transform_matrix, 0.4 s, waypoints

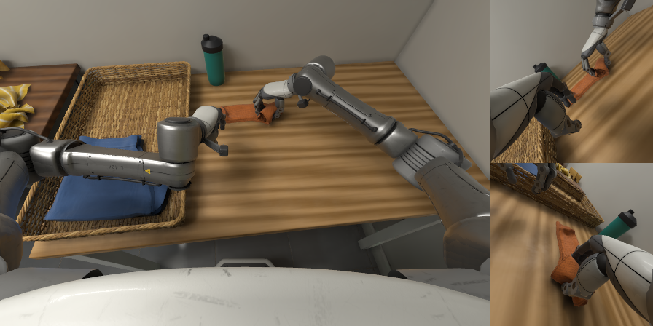R 680 -80 801, 4 8 -100, 40 91 9, 36, tips 14 24 134, 25 76 135, 7 76 135, -11 76 132. L 535 84 862, 25 -5 -97, -95 19 -26, 38, tips 14 -23 134, 25 -77 135, 7 -78 135, -11 -78 132. Base. Head 0 58. Camera 124 0 1361, 53 0 -85, 0 -100 0
right matrix: -0.916 0.399 0.039 0.680 0.401 0.913 0.079 -0.080 -0.003 0.088 -0.996 0.801; gripper: 0.036; thumb: 0.014 0.024 0.134; index: 0.025 0.076 0.135; middle: 0.007 0.076 0.135; ring: -0.011 0.076 0.132
left matrix: -0.202 -0.946 0.253 0.535 -0.979 0.195 -0.054 0.084 0.002 -0.259 -0.966 0.862; gripper: 0.038; thumb: 0.014 -0.023 0.134; index: 0.025 -0.077 0.135; middle: 0.007 -0.078 0.135; ring: -0.011 -0.078 0.132
base: 0.000 0.000 0.000
head: 0.002 1.014

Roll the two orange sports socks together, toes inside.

right matrix: -0.916 0.399 0.045 0.678 0.402 0.911 0.092 -0.083 -0.004 0.103 -0.995 0.801; gripper: 0.012; thumb: 0.016 0.038 0.131; index: 0.024 0.067 0.133; middle: 0.007 0.071 0.134; ring: -0.011 0.068 0.132
left index: 0.025 -0.078 0.135; middle: 0.006 -0.077 0.135
